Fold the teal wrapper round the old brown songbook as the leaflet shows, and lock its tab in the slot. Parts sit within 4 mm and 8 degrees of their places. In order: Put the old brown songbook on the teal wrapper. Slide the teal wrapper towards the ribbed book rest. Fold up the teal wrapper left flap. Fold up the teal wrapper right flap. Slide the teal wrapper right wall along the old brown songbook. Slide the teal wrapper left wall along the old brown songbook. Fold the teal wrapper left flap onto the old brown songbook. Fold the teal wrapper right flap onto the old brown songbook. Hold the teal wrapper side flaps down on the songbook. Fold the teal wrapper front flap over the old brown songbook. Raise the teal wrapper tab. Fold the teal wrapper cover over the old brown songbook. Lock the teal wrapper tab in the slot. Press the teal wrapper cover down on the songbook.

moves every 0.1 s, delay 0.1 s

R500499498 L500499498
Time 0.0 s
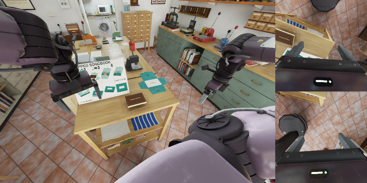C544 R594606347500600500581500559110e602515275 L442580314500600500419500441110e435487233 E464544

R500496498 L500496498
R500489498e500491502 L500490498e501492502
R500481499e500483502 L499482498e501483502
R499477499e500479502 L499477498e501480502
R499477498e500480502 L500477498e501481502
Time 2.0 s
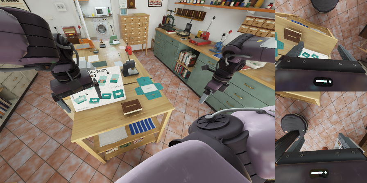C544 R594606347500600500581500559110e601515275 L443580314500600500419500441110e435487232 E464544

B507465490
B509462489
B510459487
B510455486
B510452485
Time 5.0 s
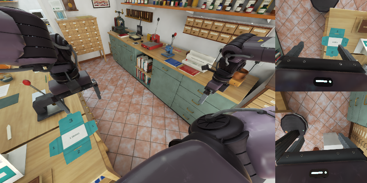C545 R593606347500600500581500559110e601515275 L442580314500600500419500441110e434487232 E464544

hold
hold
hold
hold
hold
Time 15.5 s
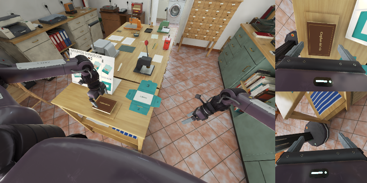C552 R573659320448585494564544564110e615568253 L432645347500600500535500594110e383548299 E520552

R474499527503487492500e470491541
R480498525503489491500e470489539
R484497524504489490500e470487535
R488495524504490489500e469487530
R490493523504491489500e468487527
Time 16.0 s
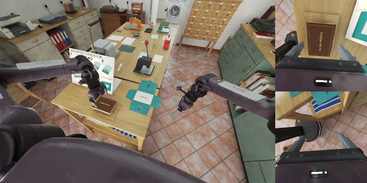C552 R560658335465593489552529580110e600562274 L432645347500600500535500594110e383548299 E520552

R491491522505491489500e470487522
R493490522505491490500e469487520
R495489520504492490500
R495488519505494491500
R495489516505495492500
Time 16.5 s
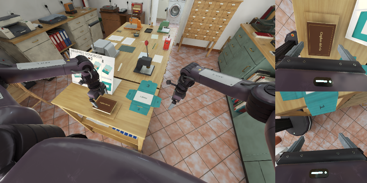C552 R556653348486599493542513590110e584555285 L432645347500600500535500594110e384548299 E520552

R496490514504495493500
R497490512503495494500e477493508
R498491510503496495500e482493507
R498493507503498496500e486495504
R499495504502499498500
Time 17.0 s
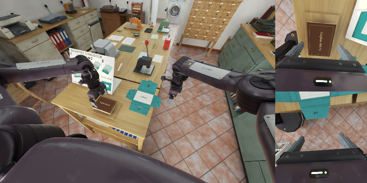C552 R554648356498600499535502594110e575550289 L432645347500600500535500594110e384548299 E520552

R500497501501499499500
hold
hold
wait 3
R501498497
R501498496
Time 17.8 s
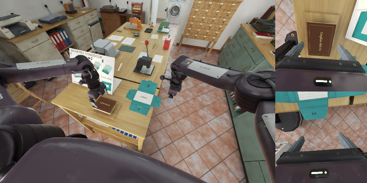C552 R554647357500600500534500594110e573549290 L432645347500600500535500594110e384548299 E520552

hold
hold
hold
R500502500501492500460 L505516495e504505507
R501504502501484501460 L508532493501499500500e507511511
R501505503501481501460 L506529495e507511510
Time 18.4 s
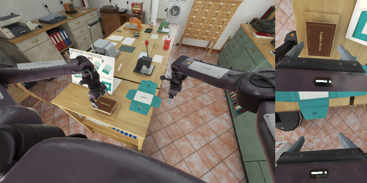C552 R554647357500600501530500596110e574548290 L433648346500600500535500594110e384549300 E520552

R501504504502481501500 L503518498e505507508
R501504504502481501460 L501514498
R501504503502483501460e494507502 L500513498
R500502500501490500468e495509502 L500508498
hold
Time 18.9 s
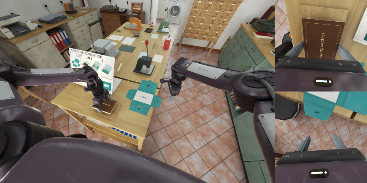C552 R554650360497600503494497600070e572549290 L435660345500600500534500594110e386552303 E520552

R500500498
L500498499500500500485
hold
hold
hold
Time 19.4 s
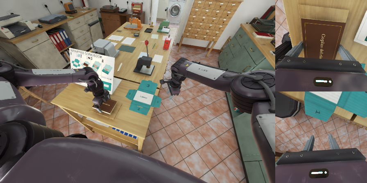C552 R554650360498600503492497600044e572550290 L435661345500600500534500594110e387552303 E520552

hold
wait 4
L501499498
L502499498
hold
hold
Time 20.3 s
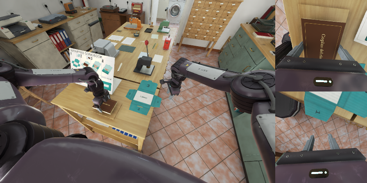C552 R554650360498600503492497600044e572550290 L435661345500600500534500594105e387552303 E520552

R501499498
hold
R501499498500498500500 L502496499
R501501500501491501500 L510481502
R501504502502485501500 L522468505
R501505503502482501500e492509503 L537476509
R501505503501481501500e490514503 L548492514
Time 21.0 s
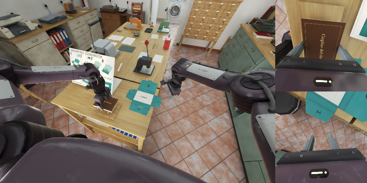C552 R554651361497600503479496598044e572550290 L440653346500600500534500594105e388551304 E520552

R502505504501482501500e490514503 L552501516
R500505504501482501500 L552502516
R499503503502481501500 L553500515
R500504501502481501500e490509501 L552501514
R501503502502482501500e488510501 L552501514
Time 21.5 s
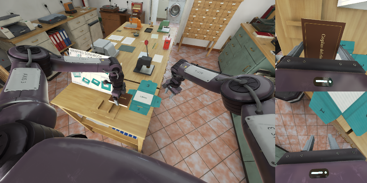C552 R554654364493600504445493584044e568554290 L467653355500600500534500594105e410550322 E520552

R500504502502482501500 L552501515
R501504502502482500500 L553502515
R501504502502483500500 L552504515
R500502500501489501500 L549511514
L543517512
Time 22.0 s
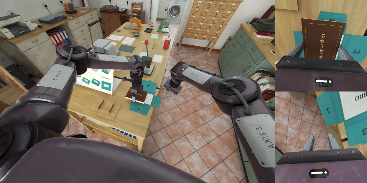C552 R553657367491599504420490559044e564557291 L496655365500600500534500594105e438554330 E520552

L526512507501501500500
hold
L498498499
hold
hold
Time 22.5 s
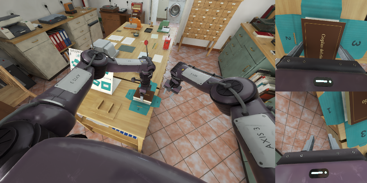C552 R553657367490599504418489557044e563558291 L508660369500600500535500594105e452559330 E520552

hold
R502500496 L500499499
L499499499
hold
hold
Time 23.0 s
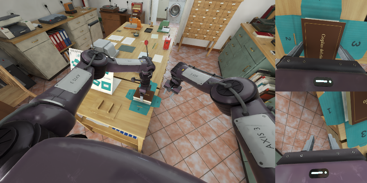C552 R554658367490599504418489557044e564558291 L508660369500600500534500594105e452559330 E520552

hold
L498509498500499500500
L498518497
L498516497e509508498
L499508498500500500510
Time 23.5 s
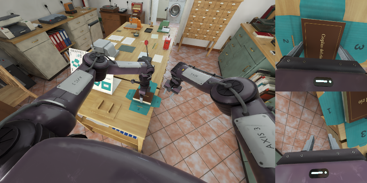C552 R554658367490599504418489557044e564558291 L507666369500600500534500594105e453562329 E520552

L500502498
hold
hold
hold
hold
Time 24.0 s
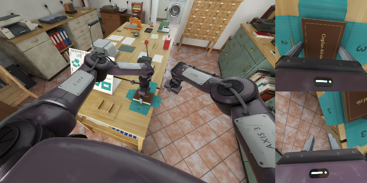C552 R554657367490599504418489557044e564557291 L507667369500600500534500594110e454562329 E520552

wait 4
L500499498
hold
hold
L500485498
L499474499501501500460
L497480504501507500460
L496493508500515500460
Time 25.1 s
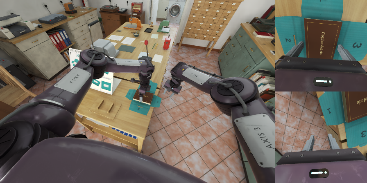C552 R554657367490599504418489557044e564557291 L507661369500600501536499593110e452559330 E520552

L496498510499518500500
L496497511500518500460
L496497511501518500460
L495497510500518500473
L494498510500518500500
